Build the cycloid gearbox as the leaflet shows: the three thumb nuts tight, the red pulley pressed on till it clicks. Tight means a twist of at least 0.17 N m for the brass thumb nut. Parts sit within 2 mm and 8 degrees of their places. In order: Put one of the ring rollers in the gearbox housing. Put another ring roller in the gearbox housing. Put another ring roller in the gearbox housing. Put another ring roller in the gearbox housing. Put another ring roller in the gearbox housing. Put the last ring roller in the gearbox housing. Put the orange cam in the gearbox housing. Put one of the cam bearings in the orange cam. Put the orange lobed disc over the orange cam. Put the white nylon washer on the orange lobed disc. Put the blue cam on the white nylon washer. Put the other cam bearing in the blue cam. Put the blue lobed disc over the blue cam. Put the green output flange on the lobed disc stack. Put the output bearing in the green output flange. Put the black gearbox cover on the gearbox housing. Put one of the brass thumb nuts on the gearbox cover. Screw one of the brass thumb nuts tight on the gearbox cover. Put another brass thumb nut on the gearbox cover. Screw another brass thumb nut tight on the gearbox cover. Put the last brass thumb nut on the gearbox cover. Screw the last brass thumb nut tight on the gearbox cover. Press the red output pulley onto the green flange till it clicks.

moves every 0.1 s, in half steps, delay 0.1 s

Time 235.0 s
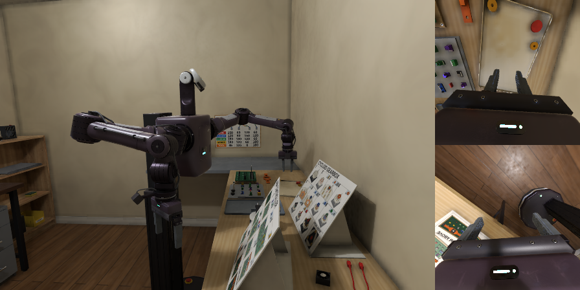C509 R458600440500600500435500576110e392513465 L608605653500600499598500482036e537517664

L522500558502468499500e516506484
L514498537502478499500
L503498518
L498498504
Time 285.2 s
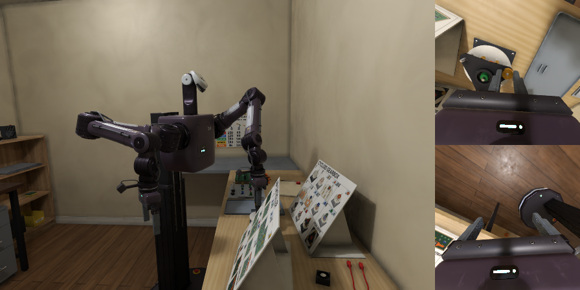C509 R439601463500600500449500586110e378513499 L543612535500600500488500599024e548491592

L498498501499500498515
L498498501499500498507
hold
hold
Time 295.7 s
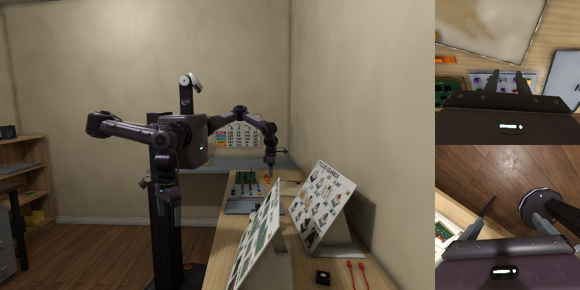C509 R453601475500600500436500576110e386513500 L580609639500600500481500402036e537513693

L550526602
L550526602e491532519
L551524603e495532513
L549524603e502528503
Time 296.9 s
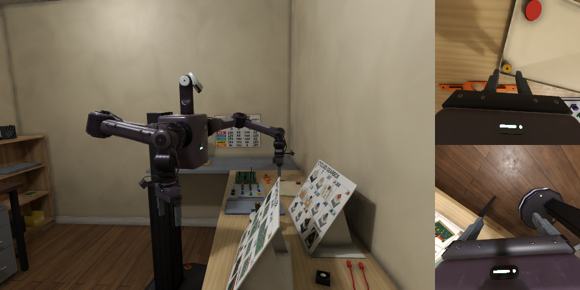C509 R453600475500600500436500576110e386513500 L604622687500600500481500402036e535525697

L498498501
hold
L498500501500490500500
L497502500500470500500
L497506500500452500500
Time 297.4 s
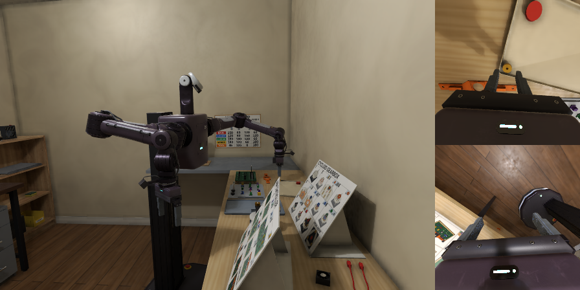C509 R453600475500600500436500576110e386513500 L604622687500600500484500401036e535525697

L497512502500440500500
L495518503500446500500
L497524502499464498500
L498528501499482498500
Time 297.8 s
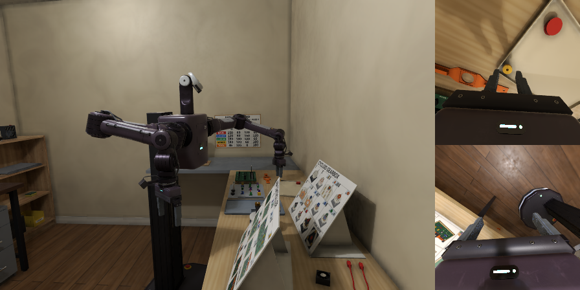C509 R453600475500600500436500576110e386513500 L603625687500600500524500403036e535527698

L497526500500494500500
L499518498500498500464
L499508498
L497502500
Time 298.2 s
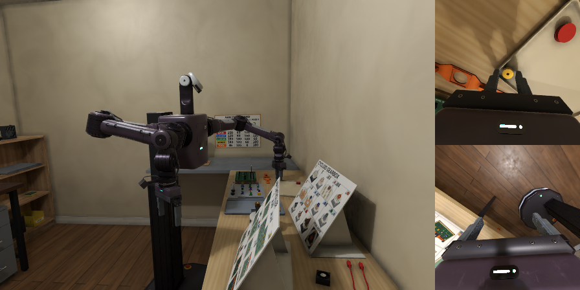C509 R453600475500600500436500576110e386513500 L603630687500600500532500405036e536530697

hold
hold
hold
hold
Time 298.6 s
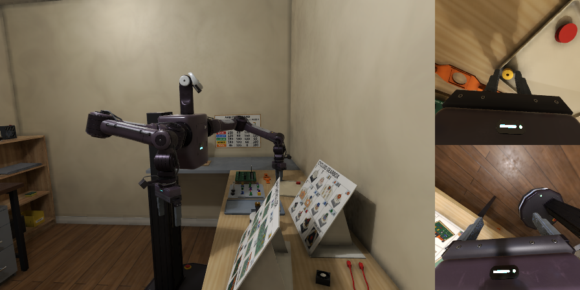C509 R453600475500600500436500576110e386513500 L603631687500600500532500405026e536530697

hold
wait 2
L498498497
hold
hold
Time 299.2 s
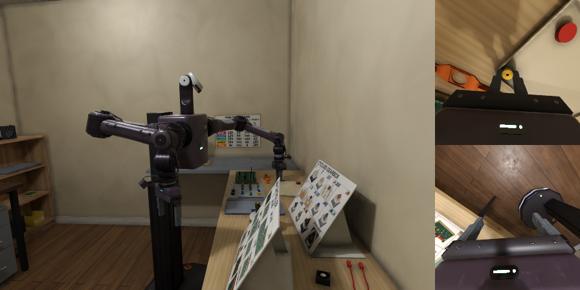C509 R453600475500600500436500576110e386513500 L603631687500600500532500405024e536530697

hold
L498478501
L497454500500498500500
L496430488500488500500
L493420476500472500500
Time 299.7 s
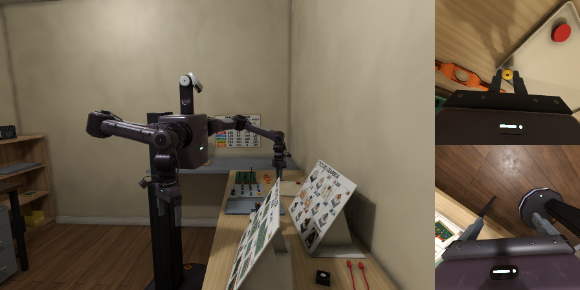C509 R453600475500600500436500576110e386513500 L603626687500600500533500406024e535528698

L490438458500448500500
L488464442500428500500
L488478435501420502500e511490487
L487482433498418501500e514484482
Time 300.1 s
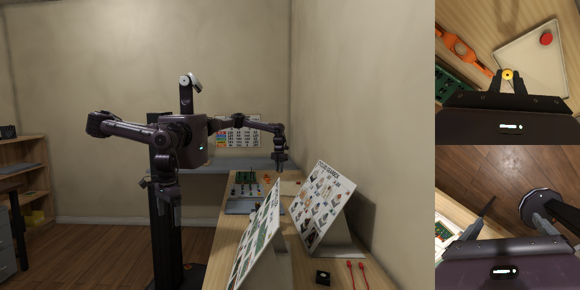C509 R453600475500600500436500576110e386513500 L602613678501600500565499424024e533526700

L485484434498418501500e511482485
L485484434500418500500e515482480
L485484434500418500500e517478476
L485484434500418500500e517484476
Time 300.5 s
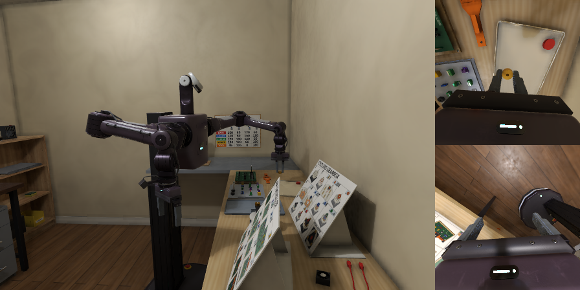C509 R453600475500600500436500576110e386513500 L599610663500600500597500476024e536522696

L485484434500416500500e515486477
L485484434498416501500e518486473
L487484433497418500500e518486470
L486484436500418500500e518484467
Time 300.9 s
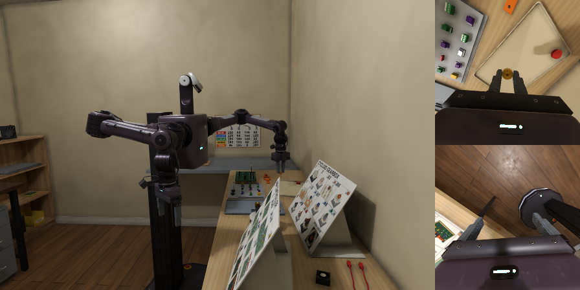C509 R453600475500600500436500576110e386513500 L597607649500600500592500538024e540518691

L486484439500418500500e518488467
L486484439500422500500e517486466
L488488452498438501500e514488471
L492490469497458500500e509492479
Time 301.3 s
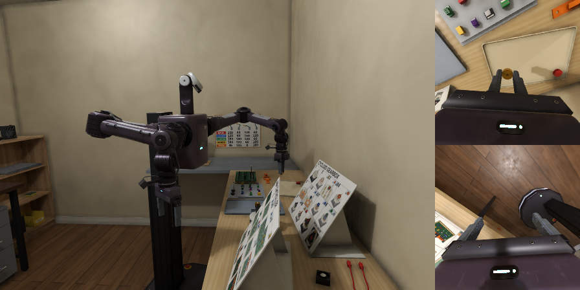C509 R453601475500600500436500576110e386513500 L594604634500600501554499584024e543515684

L497494485499478498500
L498498497
hold
hold
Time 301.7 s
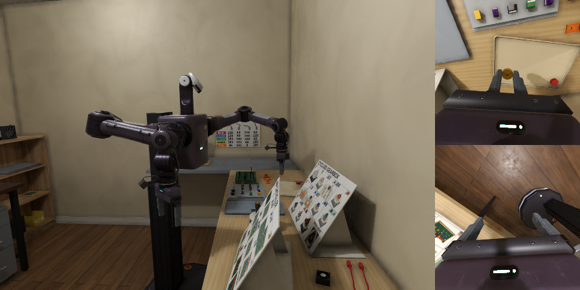C509 R453600475500600500436500576110e386513500 L593602630500600500536500593024e544514682

hold
hold
hold
L500500503
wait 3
B499498500
B497490500
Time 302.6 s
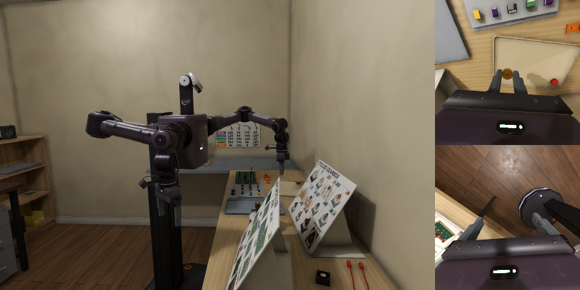C509 R453601475500600500436500576110e386513500 L594603630500600500536500593024e544514682

B494480500
L495494496 B491470500
B488461500
B485453501
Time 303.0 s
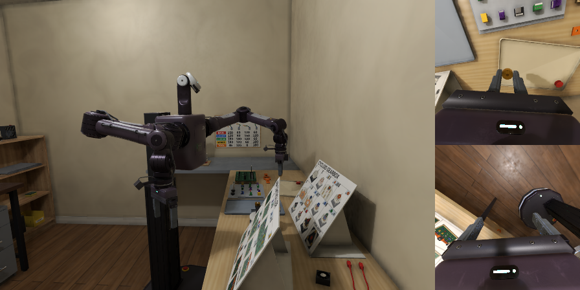C509 R449600469500600500435500576110e381513494 L589603624500600500536500593024e540514675

B483447501
B482443501
B481441501
B481441501
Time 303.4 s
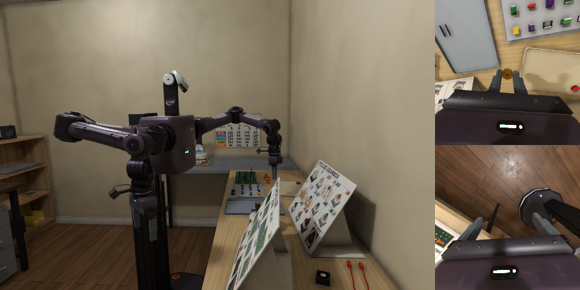C509 R435600449500600500435500576110e368513474 L575603604501600500536500593024e526514656

B482443500
B483446500
B485451500
B487458501
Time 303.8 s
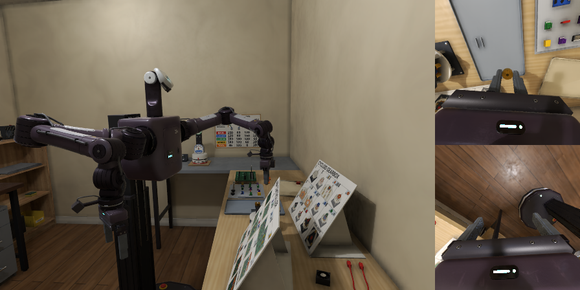C509 R420601426500600500435500576110e354513451 L560602582501600500535500594024e511514633

B489466501
B492475500
B496486500
hold
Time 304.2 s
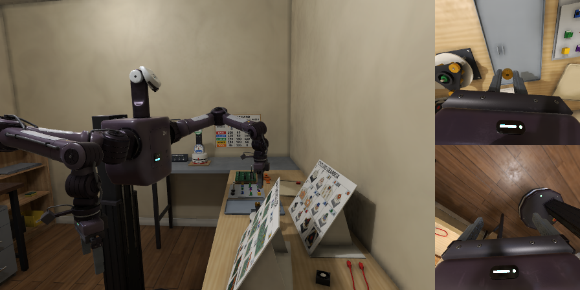C509 R411601412500600501435500576110e345513438 L551602568501600500535499594024e502514620

hold
hold
hold
L495496496500500500500
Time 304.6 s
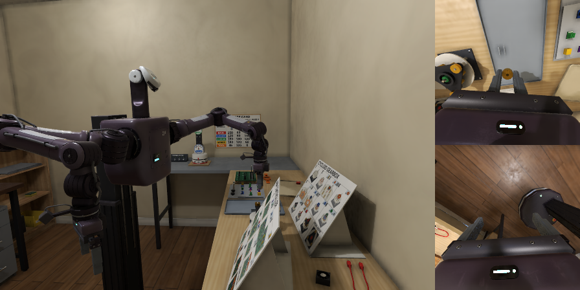C509 R411600412500600500435500576110e344513437 L551603568500600500535500594024e501514619

hold
hold
hold
L496500481
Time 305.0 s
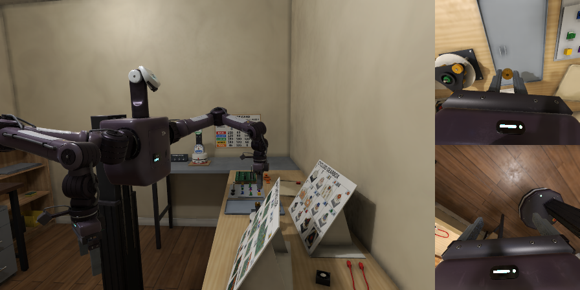C509 R411601412500600500435500576110e344513437 L551603567500600500535500594024e501514619

L489498454
L484498423e519480444
L480498399e523476425
L477496389
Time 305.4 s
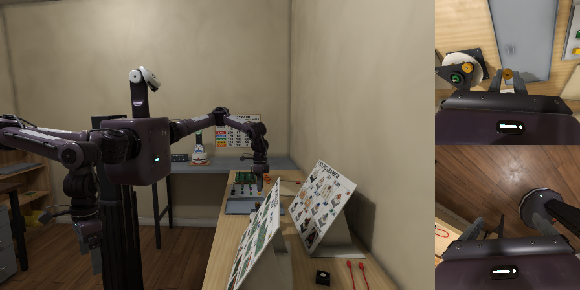C509 R411600412500600500435500576110e344513437 L549603558500600500535500594024e504512612

L477498384
L478498386
L477500389e512504406
L481498401e505502413
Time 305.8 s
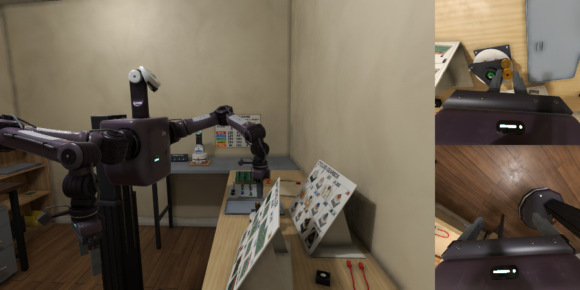C509 R411601412500600500435500576110e344513437 L545602532500600500535500594024e509512593

L483498417e500504424
L487498440
L491498463
L496498483
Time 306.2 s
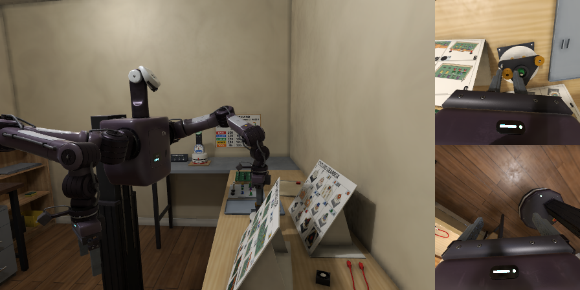C509 R411601411500600500435500576110e344513437 L542603513500600500535500594024e510512577

hold
hold
hold
L492508503
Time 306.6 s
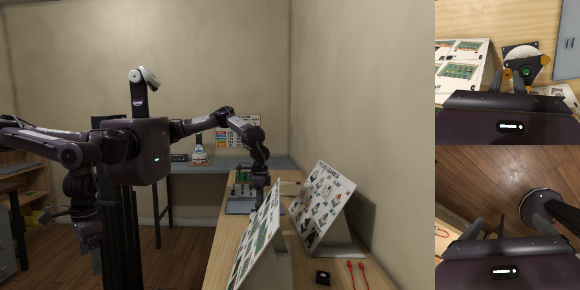C509 R411601412500600500435500576110e344513437 L541603510500600500535500594024e510513575

L489516505
L492518506
L497516502
L498516504
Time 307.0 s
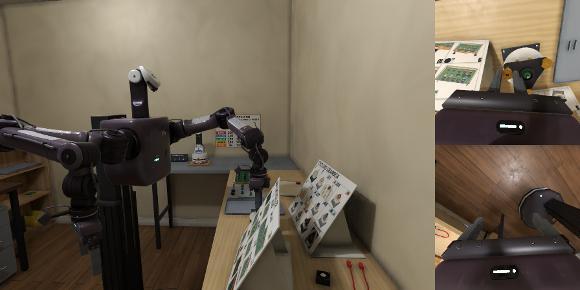C509 R411601412500600500435500576110e344513437 L540605511500600500535500594024e510514576

L498512504
L498506501
hold
hold
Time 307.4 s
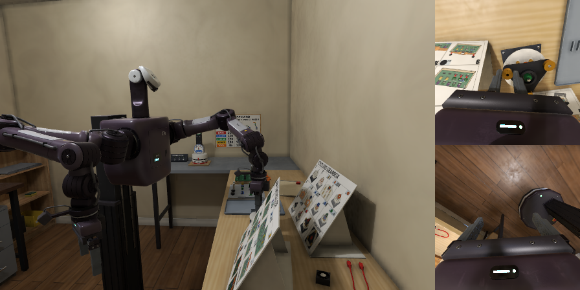C509 R411601412500600500435500576110e344513437 L540608511500600500535500594024e510516575

hold
L498508504
L498516504500508500500
L500512503500542500500
